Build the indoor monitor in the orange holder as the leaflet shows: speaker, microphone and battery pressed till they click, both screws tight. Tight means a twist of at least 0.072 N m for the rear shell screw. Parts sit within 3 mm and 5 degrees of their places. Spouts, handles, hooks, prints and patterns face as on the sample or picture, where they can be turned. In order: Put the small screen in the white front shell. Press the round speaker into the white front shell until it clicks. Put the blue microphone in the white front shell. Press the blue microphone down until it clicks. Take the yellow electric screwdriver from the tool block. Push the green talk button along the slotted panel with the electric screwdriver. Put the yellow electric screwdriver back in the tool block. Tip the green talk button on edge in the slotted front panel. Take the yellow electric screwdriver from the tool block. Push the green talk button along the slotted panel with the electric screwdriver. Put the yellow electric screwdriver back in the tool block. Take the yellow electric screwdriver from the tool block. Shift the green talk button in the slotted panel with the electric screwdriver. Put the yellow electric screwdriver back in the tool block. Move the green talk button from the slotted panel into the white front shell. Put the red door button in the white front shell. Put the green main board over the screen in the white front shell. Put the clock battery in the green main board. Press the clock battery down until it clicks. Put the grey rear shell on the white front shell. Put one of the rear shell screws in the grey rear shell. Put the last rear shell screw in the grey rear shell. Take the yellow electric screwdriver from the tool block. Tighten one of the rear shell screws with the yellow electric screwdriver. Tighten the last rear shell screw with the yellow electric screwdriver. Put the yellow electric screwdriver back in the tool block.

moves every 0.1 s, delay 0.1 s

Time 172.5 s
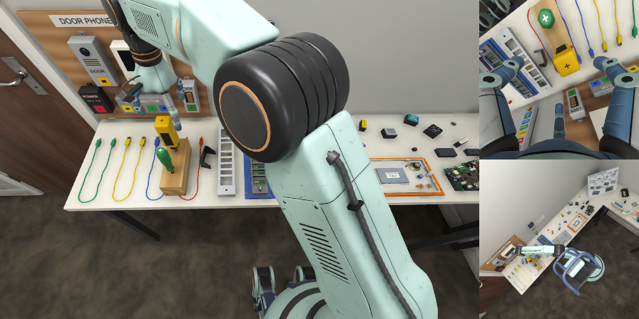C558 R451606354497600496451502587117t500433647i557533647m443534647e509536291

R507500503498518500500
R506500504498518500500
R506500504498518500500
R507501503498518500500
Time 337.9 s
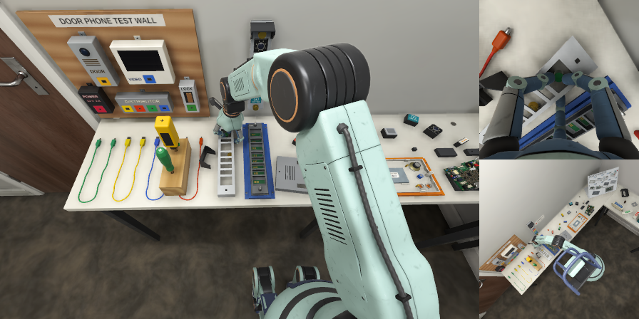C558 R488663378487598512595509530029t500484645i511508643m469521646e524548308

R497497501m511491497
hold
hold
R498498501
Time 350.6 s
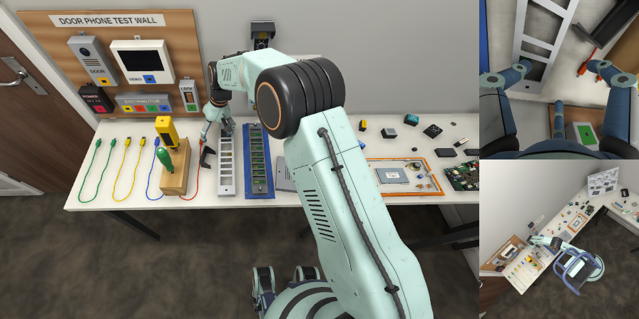C558 R476659378481598499402481509096t500444647i548528647m451528647e520554310

hold
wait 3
R500501500
hold
R500501500
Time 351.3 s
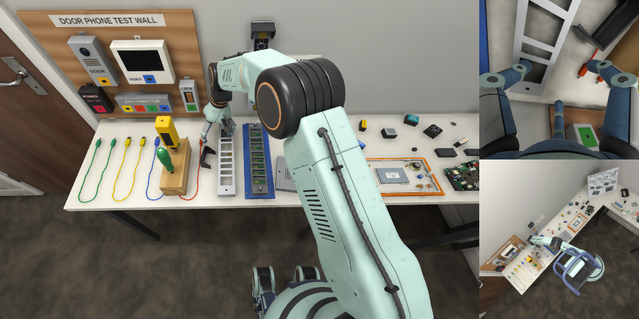C558 R476659378481598499402481509096t500444647i548528647m451528647e520555310

R499501501
hold
R499500501
R498500502
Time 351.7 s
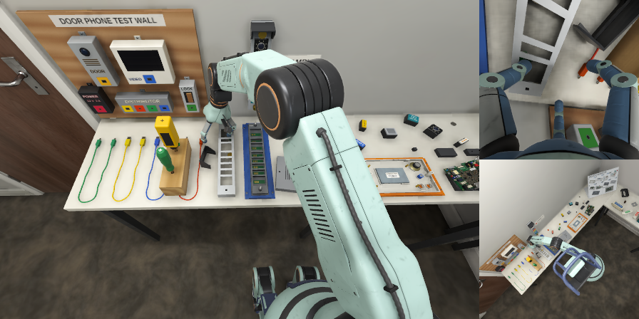C558 R476659379481598499402481509096t500444647i548528647m451528647e520555310

R498500502
R498500502
R498500502
R498500502
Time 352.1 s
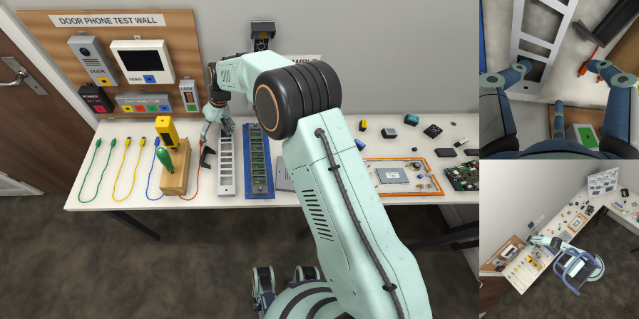C558 R475659379481598499402481509096t500444647i548528647m451528647e519556311

hold
hold
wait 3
R500499500
R501498499
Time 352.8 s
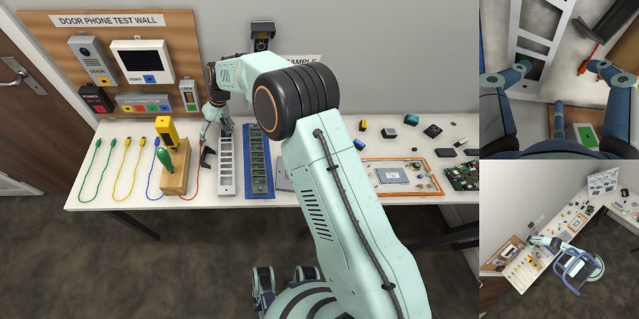C558 R474659380481598499402481509096t500444647i548528647m451528647e519557311

R501498498
R502499496
R502500496
R501501498
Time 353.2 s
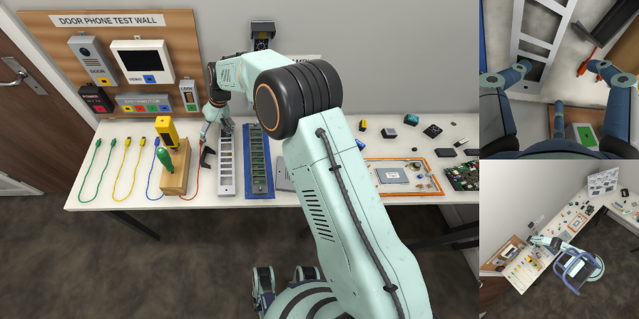C558 R475659378481598499402481509096t500444647i548528647m451528647e520555310

R500502499
R500502499
hold
R500501500
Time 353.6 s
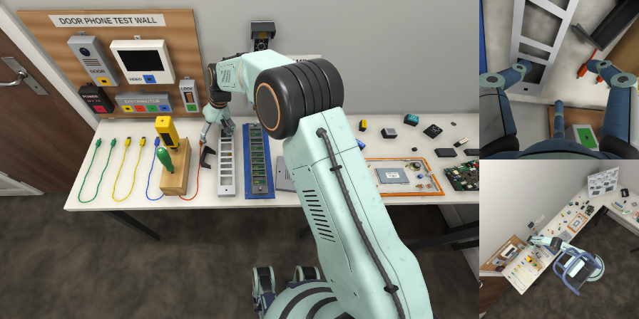C558 R475659378481598499402481509096t500444647i548528647m451528647e520555310

hold
R499501501
R499501502
R498501502
R498500502
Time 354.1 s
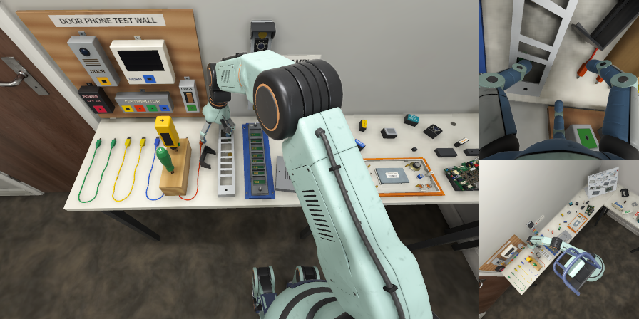C558 R475660379481598499402481509096t500444647i548528647m451528647e519556310

R498500502t500499500
R499500503
R499501502
R499501501
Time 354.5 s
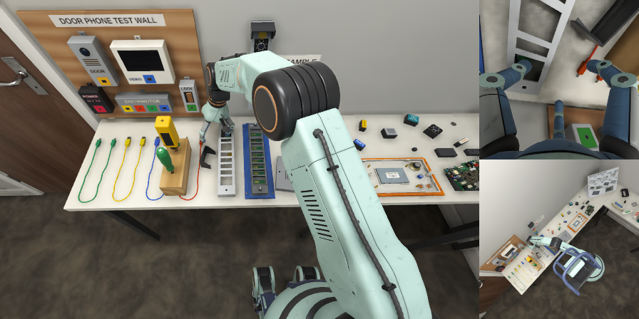C558 R474660380481598499402481509096t500444647i548528647m451528647e519557311

hold
hold
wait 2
R499500501t500501500
hold
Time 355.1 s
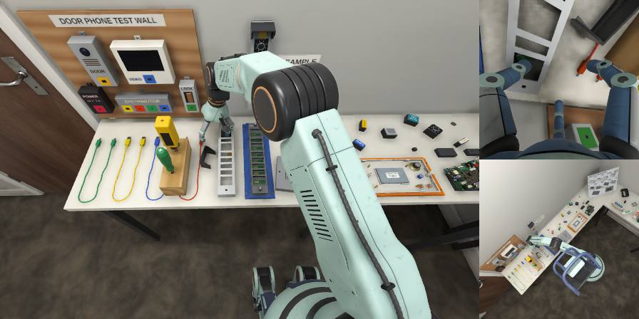C558 R474660380481598499402481509096t500444647i548528647m451528647e519557311

R499500502
R499500503
R499500503
R498500502
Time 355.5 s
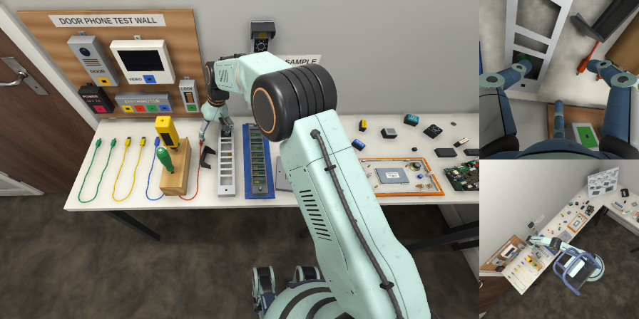C558 R474660381481598499402481509096t500444647i548528647m451528647e518558311

R498500502t500499500
R499500502
hold
R499500501
